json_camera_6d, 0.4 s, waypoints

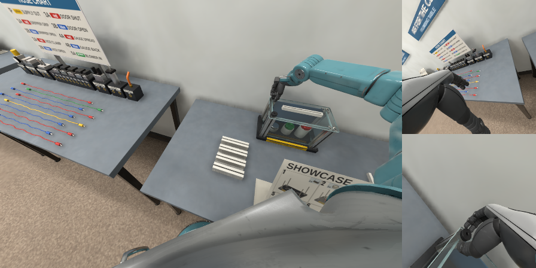R 381 -193 693, 0 62 78, 16 -77 61, 35, tips 15 22 124, 23 73 126, 6 72 125. L -479 -2 227, 0 62 79, 34 74 -58, 96, tips 15 12 123, 21 -106 124, 4 -106 125. Base. Head -20 52. Camera 1390, 0 -62 -79
{"right": {"position": [0.381, -0.193, 0.693], "rotation": [-0.986, -0.127, 0.105, 0.165, -0.773, 0.612], "gripper": 0.035, "thumb": [0.015, 0.022, 0.124], "index": [0.023, 0.073, 0.126], "middle": [0.006, 0.072, 0.125]}, "left": {"position": [-0.479, -0.002, 0.227], "rotation": [0.941, -0.269, 0.207, 0.339, 0.739, -0.581], "gripper": 0.096, "thumb": [0.015, 0.012, 0.123], "index": [0.021, -0.106, 0.124], "middle": [0.004, -0.106, 0.125]}, "base": [0.000, 0.000, 0.000], "head": [-0.347, 0.906]}

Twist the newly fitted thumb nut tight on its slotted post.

{"right": {"position": [0.383, -0.195, 0.693], "rotation": [-0.912, 0.324, -0.251, -0.410, -0.715, 0.566], "gripper": 0.036, "thumb": [0.015, 0.021, 0.124], "index": [0.023, 0.073, 0.126], "middle": [0.006, 0.072, 0.125]}, "left": {"position": [-0.480, -0.002, 0.227], "rotation": [0.941, -0.269, 0.207, 0.339, 0.739, -0.581], "gripper": 0.096, "thumb": [0.015, 0.012, 0.123], "index": [0.021, -0.106, 0.124], "middle": [0.004, -0.106, 0.125]}, "base": [0.000, 0.000, 0.000], "head": [-0.346, 0.906]}
